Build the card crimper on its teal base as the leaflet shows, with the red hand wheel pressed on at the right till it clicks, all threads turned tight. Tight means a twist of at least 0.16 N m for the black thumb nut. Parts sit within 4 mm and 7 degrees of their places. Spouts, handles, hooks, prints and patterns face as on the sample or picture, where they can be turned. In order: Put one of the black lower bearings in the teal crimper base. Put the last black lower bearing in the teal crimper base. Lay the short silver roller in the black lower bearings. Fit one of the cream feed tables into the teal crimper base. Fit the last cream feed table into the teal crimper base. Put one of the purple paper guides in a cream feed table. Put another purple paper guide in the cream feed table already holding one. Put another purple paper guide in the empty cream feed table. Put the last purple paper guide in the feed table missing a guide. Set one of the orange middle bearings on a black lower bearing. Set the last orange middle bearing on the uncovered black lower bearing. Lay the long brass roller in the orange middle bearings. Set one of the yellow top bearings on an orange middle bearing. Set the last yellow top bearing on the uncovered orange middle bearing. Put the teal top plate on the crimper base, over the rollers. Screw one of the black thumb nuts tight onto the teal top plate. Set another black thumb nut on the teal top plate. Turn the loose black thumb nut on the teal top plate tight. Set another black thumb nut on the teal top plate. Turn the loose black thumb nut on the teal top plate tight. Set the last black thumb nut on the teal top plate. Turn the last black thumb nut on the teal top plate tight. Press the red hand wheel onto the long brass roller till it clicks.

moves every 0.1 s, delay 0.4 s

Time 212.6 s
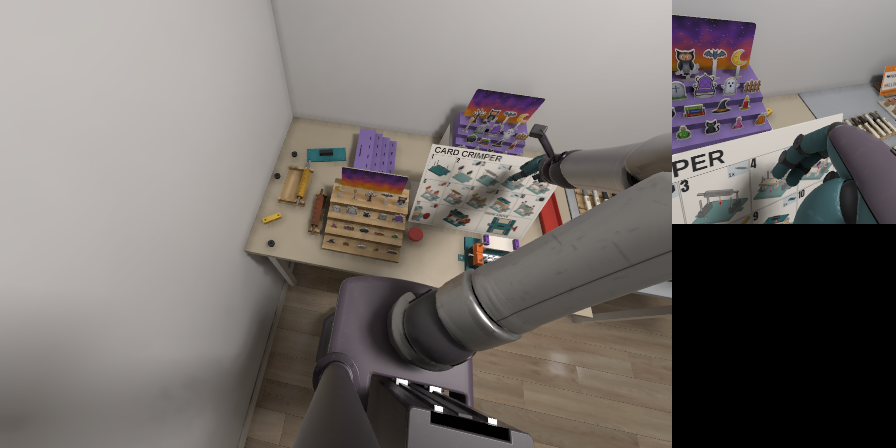C564 R630646363484595528583498556039t515520624i523573625m506574625r490540567l479539560e582537279

R457474550499474497500t500497500i500502500
R455478547499474497500
R453483544499474497500
R452487541499474497500
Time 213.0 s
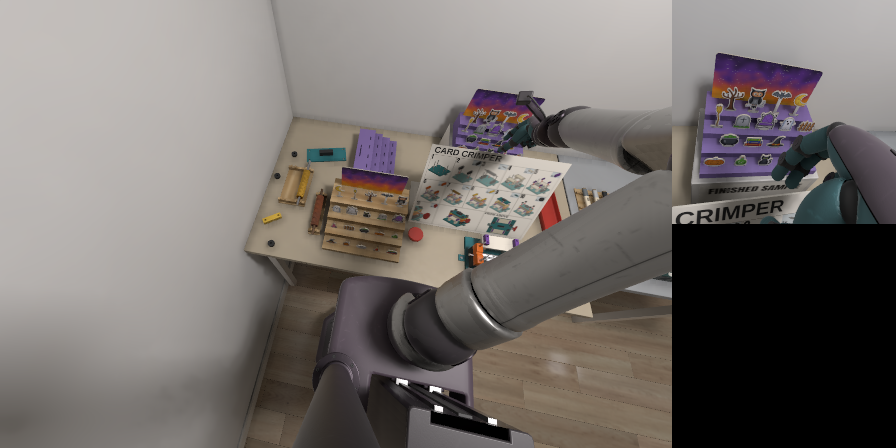C564 R619636381481596520565497576031t515525624i523570625m506571625r490540565l479539558e582538281

R450491537500473497500
R449495534500473497500
R447500530500473496500
R446504527500474496500
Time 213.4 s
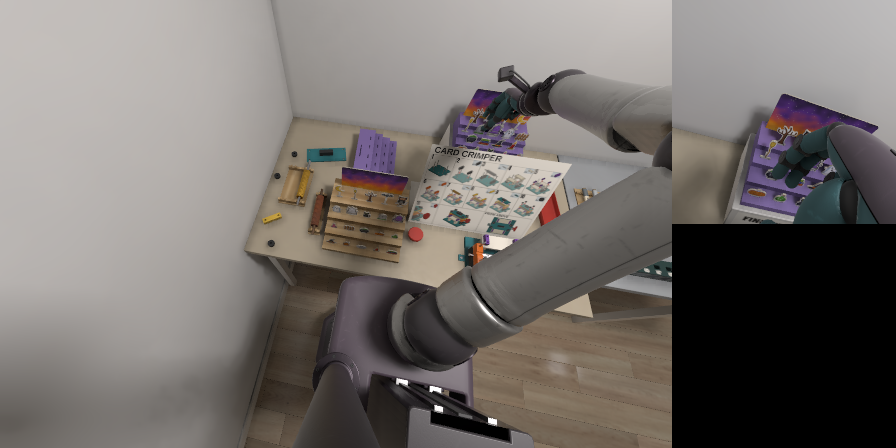C564 R605630395479597513541497591037t515521624i523572625m506573625r490540566l478539559e585541286

R443509523500474496500
R442513519500474497500
R440517515500474497500
R438521512500474497500
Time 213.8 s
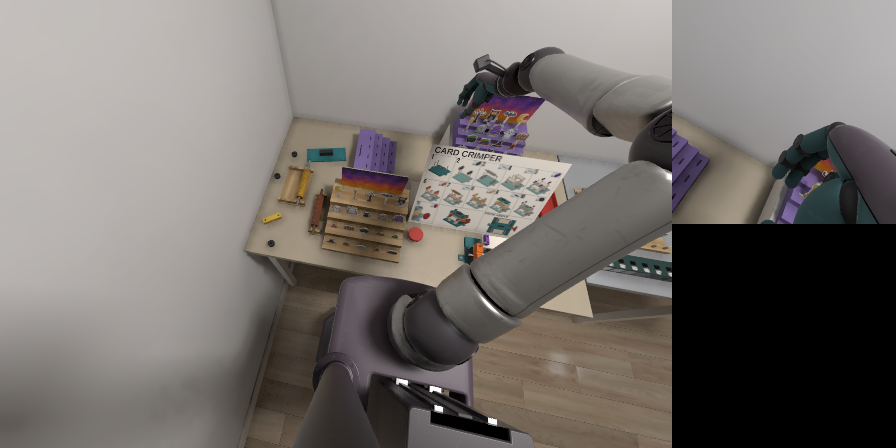C564 R590629406480598506514497599037t515521624i523572625m506573625r490540566l478539559e588547292

R436527508500474496500
R434531504500474496500
R434535500500474497500
R434538497500474497500
